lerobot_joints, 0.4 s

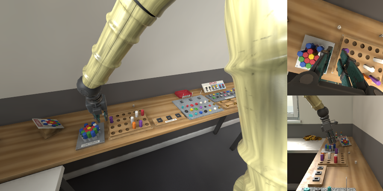R joints 155 -4 40 116 -42 -34 62, 610 123 104, 29 3 -96, 14 -99 1, 26. Torso joints 461. Camera 138 -17 511, 83 -16 -53, -19 -98 0
{"j1.pos": 154.8, "j2.pos": -3.8, "j3.pos": 40.4, "j4.pos": 115.6, "j5.pos": -41.8, "j6.pos": -34.1, "j7.pos": 62.3, "grip.pos": 24, "t1.pos": 461.2}

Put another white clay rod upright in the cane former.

{"j1.pos": 155.4, "j2.pos": 3.8, "j3.pos": 34.2, "j4.pos": 120.4, "j5.pos": -46.2, "j6.pos": -31.9, "j7.pos": 58.3, "grip.pos": 24, "t1.pos": 460.3}
